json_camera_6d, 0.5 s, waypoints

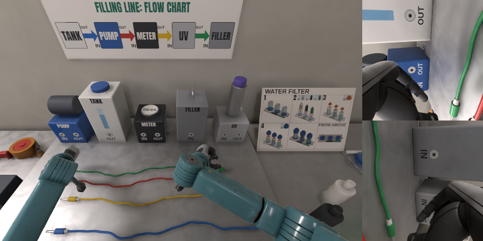R 137 157 632, 72 44 53, -11 -69 72, 12, tips 15 28 124, 15 66 126, 6 43 75. L -452 162 626, -73 46 51, -7 69 -72, 13, tips 15 -27 124, 15 -66 125, 6 -44 74. Base. Head 0 41. Camera 600, 0 -75 -66
{"right": {"position": [0.137, 0.157, 0.632], "rotation": [-0.683, 0.577, 0.448, -0.111, -0.688, 0.717], "gripper": 0.012, "thumb": [0.015, 0.028, 0.124], "index": [0.015, 0.066, 0.126], "middle": [0.006, 0.043, 0.075]}, "left": {"position": [-0.452, 0.162, 0.626], "rotation": [0.682, 0.560, 0.470, -0.071, 0.691, -0.719], "gripper": 0.013, "thumb": [0.015, -0.027, 0.124], "index": [0.015, -0.066, 0.125], "middle": [0.006, -0.044, 0.074]}, "base": [0.000, 0.000, 0.000], "head": [0.000, 0.716]}

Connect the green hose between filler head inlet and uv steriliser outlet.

{"right": {"position": [0.136, 0.174, 0.649], "rotation": [-0.683, 0.563, 0.466, -0.081, -0.692, 0.718], "gripper": 0.012, "thumb": [0.015, 0.027, 0.124], "index": [0.015, 0.066, 0.125], "middle": [0.006, 0.043, 0.075]}, "left": {"position": [-0.452, 0.180, 0.642], "rotation": [0.681, 0.561, 0.471, -0.071, 0.691, -0.719], "gripper": 0.013, "thumb": [0.015, -0.028, 0.124], "index": [0.015, -0.066, 0.125], "middle": [0.006, -0.044, 0.074]}, "base": [0.000, 0.000, 0.000], "head": [0.001, 0.716]}
